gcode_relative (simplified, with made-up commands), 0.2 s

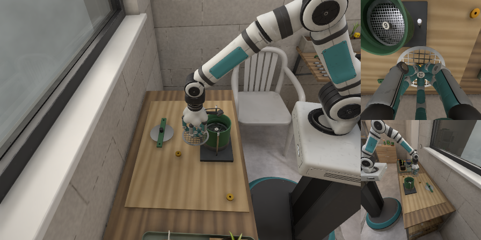R 560 82 196, 1 1 -100, 68 74 1, 12, tips 0 -14 146, 14 -4 147, 8 11 146, -8 11 146, -13 -4 147. Base. Camera 411 694 903, 23 -67 -70, -96 -27 -6

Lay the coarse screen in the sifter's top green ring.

G91 G1 X-23.1 Y-31.8 Z21.3 A0.0 B0.0 C0.0 S0.3
M100 (index) -0.7 -1.3 0.6
M100 (middle) 1.5 -1.4 0.5
